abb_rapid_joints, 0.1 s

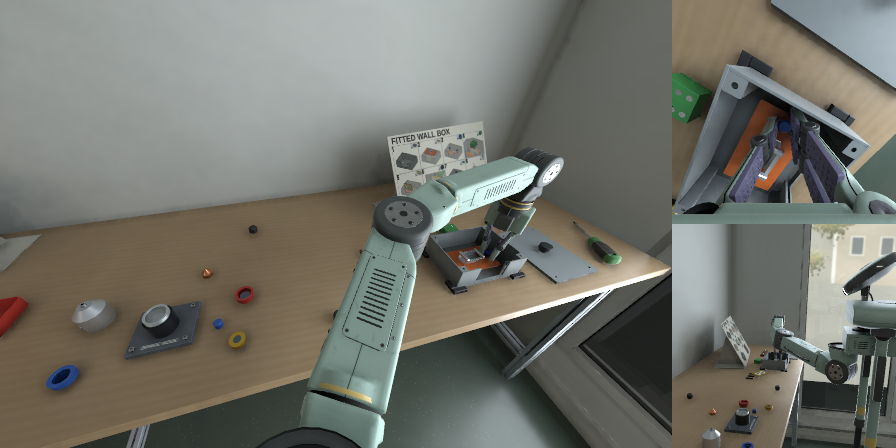R joints 31 101 91 53 81 96 -23, 585 -563 34, 0 0 -100, -88 -48 0, 15. Torso joints 597. Base. Head -16 37. Camera 239 -23 490, 77 -21 -61, -27 -96 0
MoveAbsJ [30.7,101.1,90.6,52.6,80.8,96.1,-22.6], vmax, fine, tool0;
g_MoveTo 15.3;
Set_torso [597.1];
Set_base [0.0,0.0,0.0];
Set_head [-15.6,37.4];

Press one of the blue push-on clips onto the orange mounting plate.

MoveAbsJ [30.5,101.1,90.6,52.9,80.8,96.0,-22.8], vmax, fine, tool0;
g_MoveTo 29.9;
Set_base [0.1,0.0,0.0];
Set_head [-15.5,37.4];
